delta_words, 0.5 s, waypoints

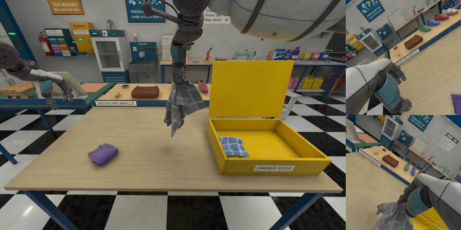R 23 134 473, 1 100 0, -1 0 100, 0, tips 21 47 154, 34 61 155, 7 61 155. L -520 266 552, 0 100 0, 0 0 -100, 60, tips 21 -18 153, 34 -98 155, 9 -98 155. Base. Head 0 32. Camera 519, 0 52 85, 100 0 0

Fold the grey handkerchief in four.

Rt503527490i496488495m500488493 L open 1t500500500i500500500m500500500 B500500500 E500500
